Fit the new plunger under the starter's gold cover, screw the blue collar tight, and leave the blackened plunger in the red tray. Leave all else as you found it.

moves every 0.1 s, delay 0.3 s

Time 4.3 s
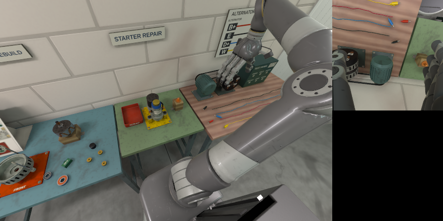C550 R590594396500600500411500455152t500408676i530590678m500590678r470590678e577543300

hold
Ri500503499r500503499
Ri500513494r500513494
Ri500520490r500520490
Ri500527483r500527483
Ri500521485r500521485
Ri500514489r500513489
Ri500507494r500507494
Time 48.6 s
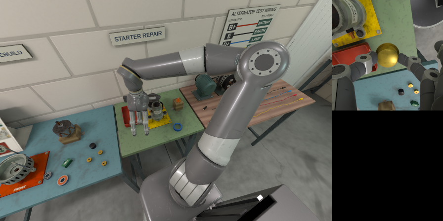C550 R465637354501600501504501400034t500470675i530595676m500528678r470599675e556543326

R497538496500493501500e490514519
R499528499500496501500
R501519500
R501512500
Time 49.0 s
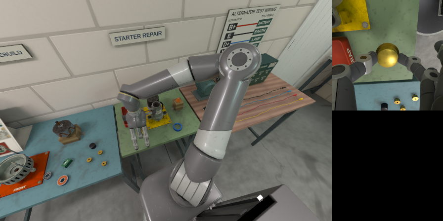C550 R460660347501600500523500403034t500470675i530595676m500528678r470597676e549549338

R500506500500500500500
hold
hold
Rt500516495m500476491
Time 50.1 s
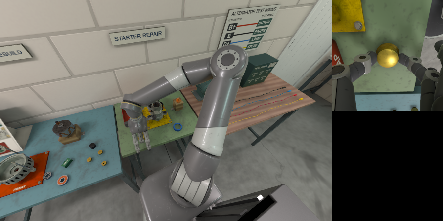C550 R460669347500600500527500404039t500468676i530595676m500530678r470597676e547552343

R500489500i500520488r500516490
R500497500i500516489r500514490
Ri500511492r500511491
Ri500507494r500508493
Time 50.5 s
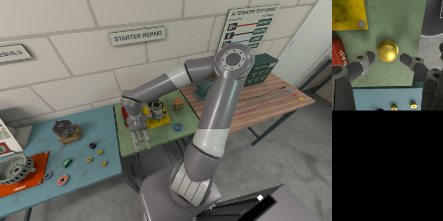C550 R460663347500600500526500404049t500463676i530607670m500535678r470607670e549550340

R500498500500501500500t500504500m500496500r500504496
R500488500500506500500t500512500m500488500
R501474502500513500500m500488500
R505458506500523500500t500507500m500494500e512485477
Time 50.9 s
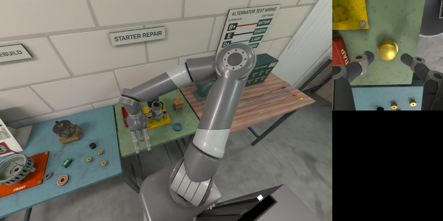C550 R460662347500600500526500404051t500461676i530623659m500536678r470621661e549550339

R508447511500533500500t500507498i500501499m500489497r500503497e514483470
R514445519500540500500t500502500i500503497m500497500r500505496e512481466
R519447528499544500500t500506498i500502498m500490497r500504497
R525455537499545500500t500515495i500499501m500478491r500500499
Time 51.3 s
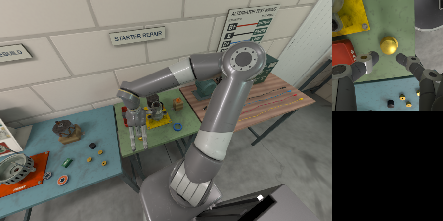C550 R461651348500600501506501400030t500472676i530622659m500526678r470620661e552545333

R529465543500544499500t500501500i500503497m500499500r500503497
R531478545500540499500t500506499i500501499m500493498r500498501
R530489543500534500500t500494504i500505496m500514506r500504497
R524501534500525500500t500495503
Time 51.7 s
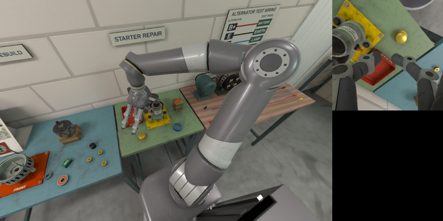C550 R467631358499600500452500412017t500476674i530621660m500517676r470622659e557538318

R516510523500516499500t500495502i500504496
R507516511501507499500
R502518504501502500500
R500515500
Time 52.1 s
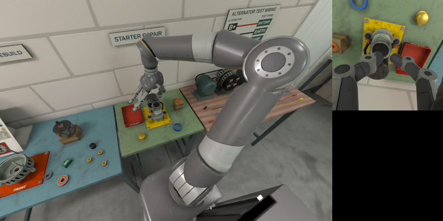C550 R481623378499600500411499455016t500478675i530623658m500518677r470625657e555536314

R500510499
hold
R500501500
hold
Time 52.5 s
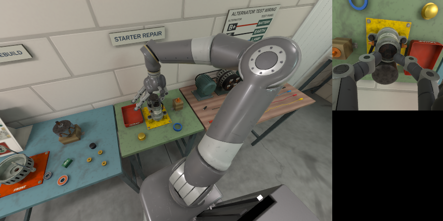C550 R483630381500600500408500461022t500476676i530625657m500522678r470625657e556537317

hold
Rt500504500m500495500
Rt500505500
Rt500505500m500494500
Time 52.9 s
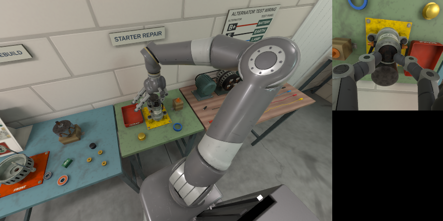C550 R483631381500600500408500461022t500476676i530625657m500522678r470625657e556537318

Rt500505500m500494500
Rt500505500m500499500
Rt500501500m500498499
Rt500506497i500497503m500488495r500498502
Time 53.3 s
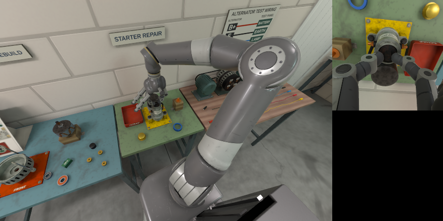C550 R483631381500600500408500461013t500481676i530625657m500517678r470625657e556537318

Rt500512494i500493506m500477489r500494505
R500498500t500517492i500493506m500472486r500491508
R500489500i500492506r500492506
R500479499i500492506r500492506
R500471499i500492506r500492506e497495491
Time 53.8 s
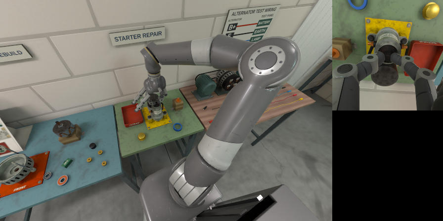C550 R483631381500600500408500461008t500483675i530622659m500515678r470623659e556537318

R500467500i500492505r500492505e496494491
R501466501i500492505r500492505e495493490
R500467500i500492505r500494504e493493491
R497471500i500492505r500493504e493495493
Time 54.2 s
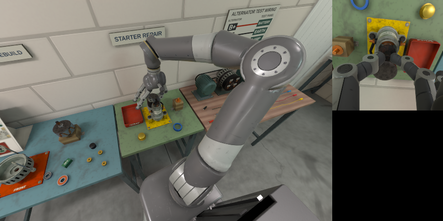C550 R483623380499600500408500461007t500483675i530612667m500514677r470613667e555536315

R492477502501500500500i500493504r500495503e491496497
R480488505503500500500e488497505
R467499508504500501500
R455513511505500502500
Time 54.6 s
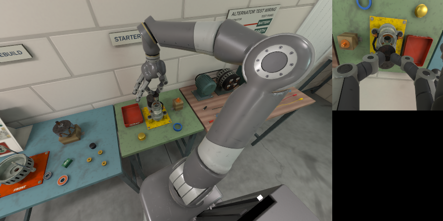C550 R483609381499600501408499461007t500483675i530603673m500514677r470604673e553533311

R448523513507500503500
R448530513509500504500
R450535512510500505500
R454539511509500505500e482512527
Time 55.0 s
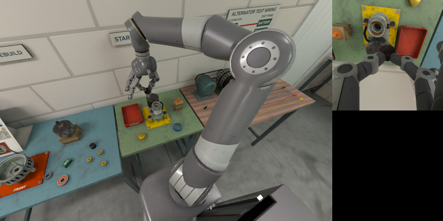C550 R469608384498600506408500461007t500483675i530598675m500514677r470601674e546533316

R458543510509500505500e482514527
R468542508508499504500e485513522
R479538504506499503500
R489529502504500503500
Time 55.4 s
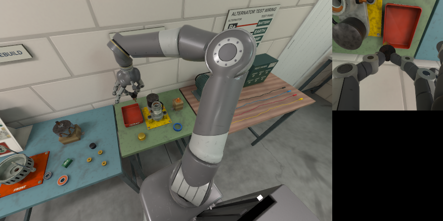C550 R447623390493598518408501462007t500483675i530598675m500514677r470601674e536537328

R495519501
R500509500
hold
hold
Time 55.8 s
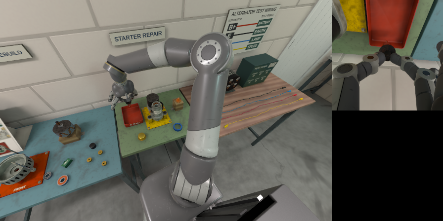C550 R437638392490596526408501461007t500483675i530598675m500514677r470601674e530542336

hold
R500507500501500500500
R500514500
R499518500
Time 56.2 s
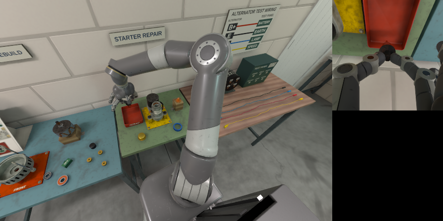C550 R437642393489596527408500462007t500483675i530598675m500514677r470601674e530542337

R500518500
R500515500
R500511498
R502507495e503503502
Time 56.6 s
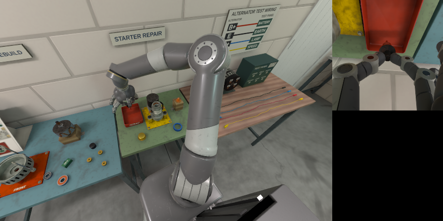C550 R437647393489595528408500462007t500483675i530598675m500514677r470601674e529543338

R505505491
R507508488
R507510484
R507513483
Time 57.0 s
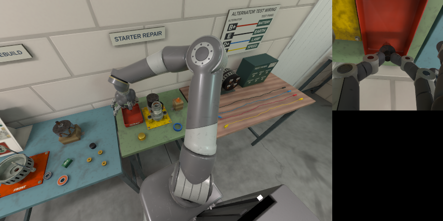C550 R437652392489595528408500462007t500484675i530598675m500514677r470601674e528545340

R507516484
R506517486
R505518488
R504517490
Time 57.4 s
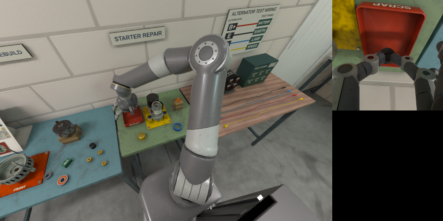C550 R439655386489595528408500462007t500484675i530598675m500514677r470601674e530543338

R503515493
R502512495e500505507
R501510497e501505507
Re500503503
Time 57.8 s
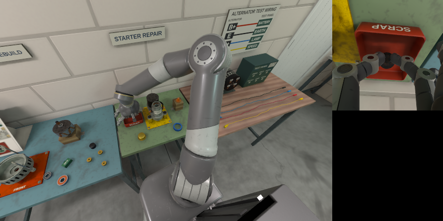C550 R442664380489595528408500462007t500484675i530598675m500514677r470601674e529543338

R500501499
hold
hold
Rt500512495i500499500m500480491
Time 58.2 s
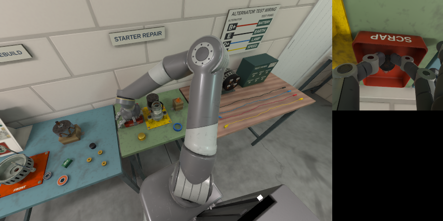C550 R443668378489595528408500462007t500484675i530598675m500514677r470601674e528545340

R500499500t500504499m500493498
Rt500499500i500501500m500501500
R500498500t500498500i500501500m500502500
R500490500t500497499m500503499
R500480500t500496499m500503499
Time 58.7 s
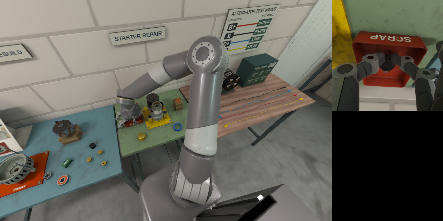C550 R443668378489595528408500462008t500483675i530597675m500514678r470601674e529544340

R501472500499502500500t500495500i500512492m500506500r500512493
R502465502498506499500t500495501i500519488r500514491
R506455504496511499500i500520487r500512492e507487482
R512447506494516498500i500514490r500505496e509486480
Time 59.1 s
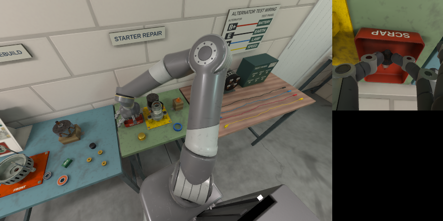C550 R443663378489595528408500462014t500480675i530599675m500518677r470601674e530543337

R523447510493520498500i500507494r500512490e509487478
R531452514493521499500i500504496e511489479
R540460518492522499500i500503497r500510491e513492482
R548469521492523500500r500508493e513496486
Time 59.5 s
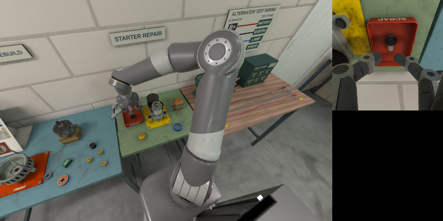C550 R446644380494597524403500477023t500476675i530620661m500522678r470613667e533537329

R554479523492523500500r500505496e515499491
R557487524492522500500r500505496e516502496
R558496525492521501500
R558503525494519501500
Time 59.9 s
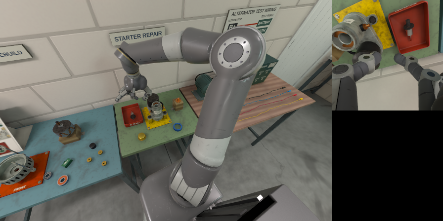C550 R462626387500599514400499509024t500476676i530624657m500523678r470620661e539533320

R557509524496514501500
R556514523497509501500e523512506
R553520522e524514508
R549526521e521514508
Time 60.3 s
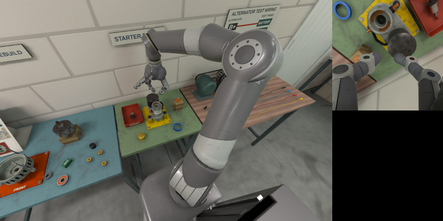C550 R487623397501600503408499540024t500476676i530624657m500523678r470624658e547535319

R539529516e517514508
R528529511e514513508
R516523507e509509507
R506516503e505505505
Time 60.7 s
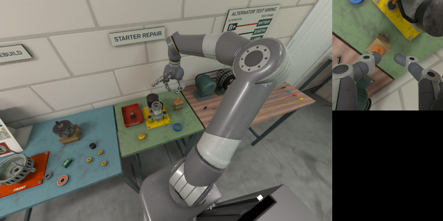C550 R508630406499600500412499547024t500476676i530624657m500523678r470623658e557541322

R501508500e502502502
hold
hold
hold
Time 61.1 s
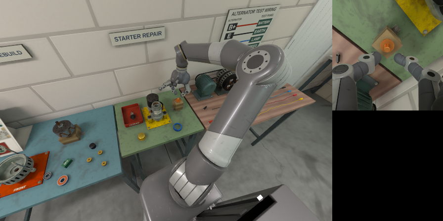C550 R519642410499600500412500547024t500476676i530624657m500523678r470623658e561545325

R499510499
R499520499
R500520499
R500513499
